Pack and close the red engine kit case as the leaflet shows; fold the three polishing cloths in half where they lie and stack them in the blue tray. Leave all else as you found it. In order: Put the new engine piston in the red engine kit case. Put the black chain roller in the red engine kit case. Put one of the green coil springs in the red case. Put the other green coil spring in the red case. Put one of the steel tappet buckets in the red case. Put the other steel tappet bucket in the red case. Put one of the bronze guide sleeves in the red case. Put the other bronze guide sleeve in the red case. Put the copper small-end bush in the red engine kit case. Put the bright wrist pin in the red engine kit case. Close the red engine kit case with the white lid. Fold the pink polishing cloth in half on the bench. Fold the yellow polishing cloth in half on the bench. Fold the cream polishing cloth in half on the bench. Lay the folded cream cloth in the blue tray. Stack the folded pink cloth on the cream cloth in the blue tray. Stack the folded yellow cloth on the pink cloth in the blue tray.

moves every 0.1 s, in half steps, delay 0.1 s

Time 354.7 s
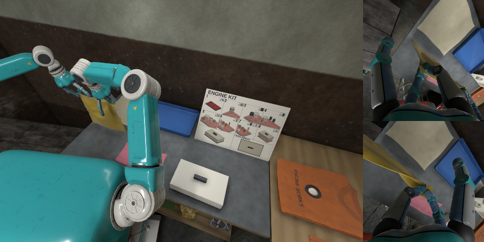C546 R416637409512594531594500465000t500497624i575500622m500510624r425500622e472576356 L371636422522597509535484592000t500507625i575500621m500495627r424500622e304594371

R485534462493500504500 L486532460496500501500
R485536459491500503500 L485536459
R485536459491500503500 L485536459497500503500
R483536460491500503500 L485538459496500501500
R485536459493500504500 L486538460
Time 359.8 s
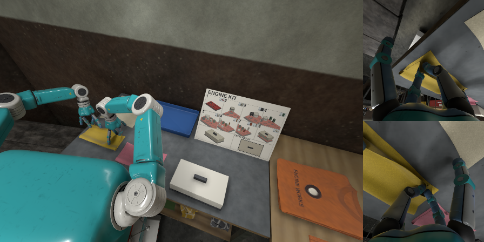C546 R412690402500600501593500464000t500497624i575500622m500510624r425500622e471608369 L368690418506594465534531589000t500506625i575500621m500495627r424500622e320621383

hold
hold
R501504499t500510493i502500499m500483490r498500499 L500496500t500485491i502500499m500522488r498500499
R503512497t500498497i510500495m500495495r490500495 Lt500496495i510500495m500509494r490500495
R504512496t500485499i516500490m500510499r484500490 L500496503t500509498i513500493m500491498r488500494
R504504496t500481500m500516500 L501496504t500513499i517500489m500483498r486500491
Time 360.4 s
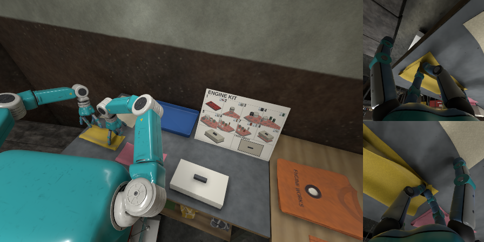C546 R413692402500600501594500465003t500493622i583500618m500509622r417500618e472609369 L368690419506594466534530589000t500508624i583500618m500495627r417500618e321621383

R504500496t500480501i511500492m500517502r489500492 L503496506t500513499i513500491m500480497r490500493
R506500497t500489500i508500494m500510501r492500494 L504498507t500507500m500489498
R506498497t500496500 L503498509t500502499i504500496m500497498
Ri503500497r497500497 L503498509t500499500r497500497
R504496496t500501500 L503496511501500501500i501500499m500501500r497500497
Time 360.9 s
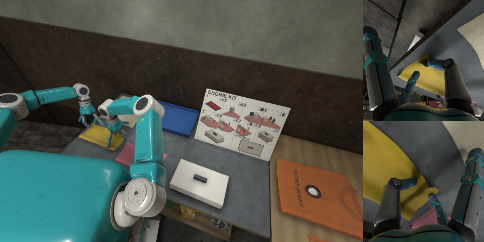C546 R414693402500600501594500465037t500474623i595500609m500524623r405500609e473609369 L369690421506594466534530589026t500520623i595500609m500480623r408500612e324622384

R506496497i501500499r499500499 L504498513504500501500r497500497
R506496497 L504498513506500503500r494500495
R504498496 L504500513507500501500
R504498496 L504500513506502500500
R504498496 L503500511506502500500r498500498
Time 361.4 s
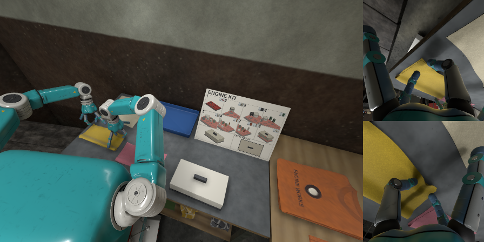C546 R415693401500600501593500464036t500475623i596500608m500525623r404500608e474609369 L370690425505595470534527590024t500519623i597500608m500481623r405500609e327622385

R506498497 L504498510506500500500
L504496507506500500500
R503496497 L504492504507500501500
L501490501507500501500r498500498
R500492497 L501486501507502501500
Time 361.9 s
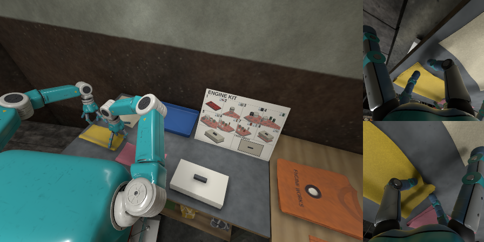C546 R417693401500600501594500465036t500475623i596500608m500525623r404500608e475608369 L371690428504597475534523591024t500519623i596500608m500481623r405500610e327621385

R499486499 L501482501508502503500
R500478500 L501476501510500502500
R500474497 L501470501508500500500
R500470497e497480497 L501468504507500501500
R500466497 L501468504504502501500e500478497
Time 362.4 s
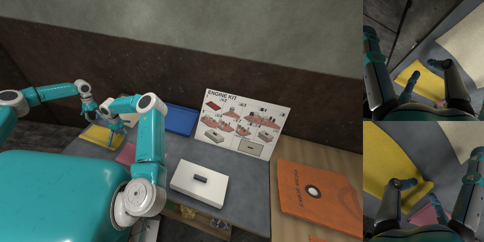C546 R416688401500600501593500464036t500475623i596500608m500525623r404500608e476605368 L372685429502598482535516592024t500519623i596500608m500481623r405500610e325617384

R499468499 L500472500503502500500e497478497
R499472499 L501474499503500500500
R500480497 L501482499
R500484500 L501484501
hold
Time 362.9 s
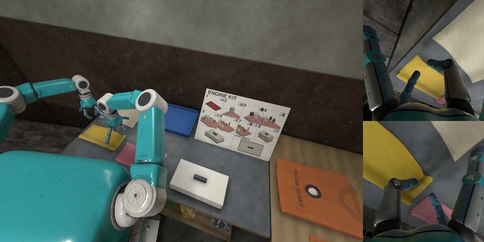C546 R417682401500600501593500465036t500475623i596500608m500525623r404500608e476601367 L372679430502599484535514593024t500519623i596500608m500481623r405500610e325613384

R499496499
hold
hold
R501498499500502500500t500498500m500502500 L500498497503500500500t500508500m500492500
R501498501500504500500 L500498500
R503496506501506501500 L500496503
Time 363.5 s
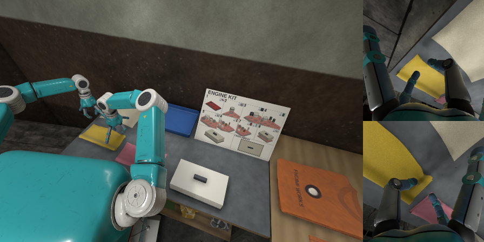C546 R417681401500600501593500463038t500474623i596500608m500526623r404500608e476601367 L372679430502599485535513593034t500524623i596500608m500477623r405500610e325613384

R504496510504510501500 L501496504501500499500
R507494516506516503500 L504496507504500499500
R508494520506520503500 L504496510507500499500
R511494526508524503500 L505494514509498497500
R512492530511528503500 L505494517509498497500
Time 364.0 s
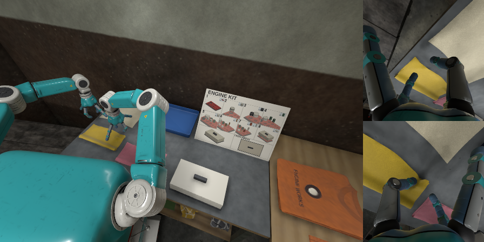C546 R418681406498600506586504449040t500473623i596500608m500526623r404500608e478601367 L373679433503599489535509593040t500527623i596500608m500473623r405500610e325613384

R515492533513532504500 L507494518511498497500
R515492536511532506500 L510496521513500496500
R514492534510532504500 L508496526513498496500
R514492534511532503500 L508496528514498497500
R514494534513532504500 L511494531516498496500
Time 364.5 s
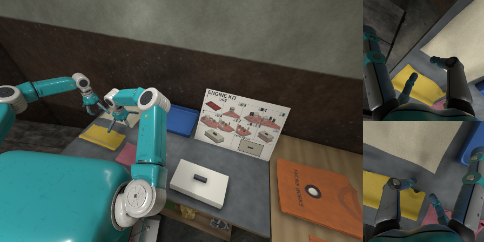C546 R422680416498599517567514427040t500473623i596500608m500526623r404500608e478599367 L375678440506600501533497594040t500527623i596500608m500473623r405500610e327613384

R514492534511534506500 L511494531517498495500
R514492534511534506500 L511494531517498495500
R511492534513532504500 L511494531516498496500
R512494533511532503500 L511494531517498497500
R514494534511532503500 L512496533518498496500
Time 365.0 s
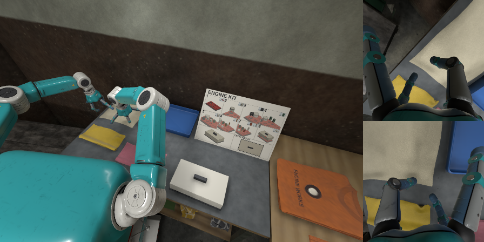C546 R426679426500596527541525412040t500473623i596500608m500526623r404500608e477599367 L378678449510598516531482593040t500527623i596500608m500473623r405500610e329614385

R514492534513532504500 L510500533518498493500
R514492534513534504500 L510506530518498493500
R512498533511534506500 L510512527518498496500
R511502531511532506500 L510516524517498497500
R511508528511532503500 L507516518516498496500
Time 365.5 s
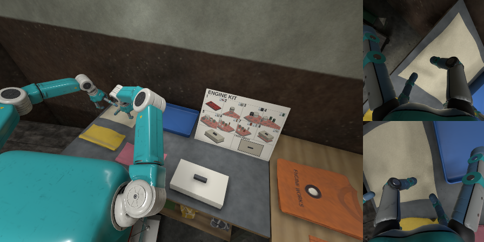C546 R430678436506593537511536407040t500473623i596500608m500526623r404500608e473601367 L381680458514594532528465589040t500527623i596500608m500473623r405500610e330616385

R510512524511532503500 L507516513513498496500
R508518520510532504500 L504514510510498496500
R507520518510528504500 L506514509510498496500
R505520514510524504500 L503512506509498497500
R503516511508520503500 L501508504507500499500
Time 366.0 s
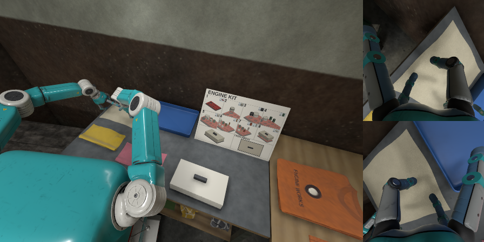C546 R432684442513590542484544412040t500473623i596500608m500526623r404500608e468606368 L383685462516590541525456586040t500527623i596500608m500473623r405500610e329619385

R504514507506516500500 L501504504
R504510504504512501500 L501504501503500500500
R501504501
R500498500501504501500
R500498500 L500496500501500499500
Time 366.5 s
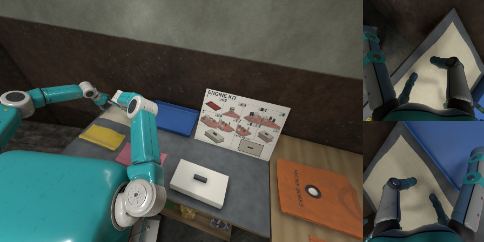C546 R433686444516588544475547415040t500473623i596500608m500526623r404500608e466609368 L383686462517589543525454585040t500527623i596500608m500473623r405500610e330620385

L500498500
hold
hold
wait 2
R501498499 L501498499
R501500499 L501502499
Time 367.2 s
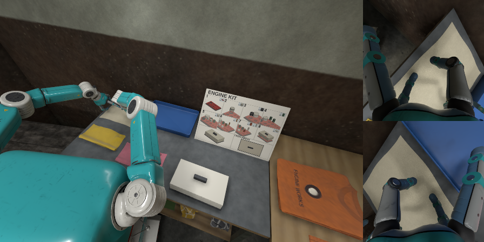C546 R433687444516588544475547415040t500473623i596500608m500526623r404500608e466610368 L383687463517588544525453585040t500527623i596500608m500473623r405500610e330620385

R501504499 L501504499
R503504500 L501504499
R503504500 L503502500
R501504499 L501502499
R500504497 L501502499
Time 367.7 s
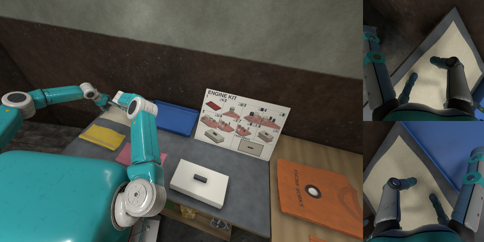C546 R433688444516588544475547415040t500473623i596500608m500526623r404500608e466611368 L384688463517588544525453585040t500527623i596500608m500473623r405500610e330621385

R501502499501500499500 L501502499
L501500499
R499500499
L499498499
hold
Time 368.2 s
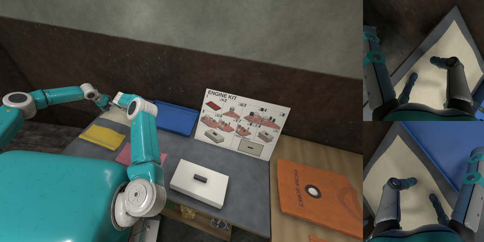C546 R433690444517588544475547415040t500473623i596500608m500526623r404500608e465612368 L384689463517588544525453585040t500527623i596500608m500473623r405500610e331622385

L499498499
R500498497 L500498497
hold
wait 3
L500498500
R500498500
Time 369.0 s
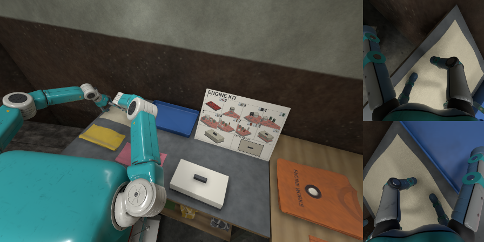C546 R433690444517588544475547415040t500473623i596500608m500526623r404500608e466612368 L384690463517588544525453585040t500527623i596500608m500473623r405500610e331622385

L500500497
R500500497 L500498497
hold
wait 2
L501498499
R499498499 L501500499
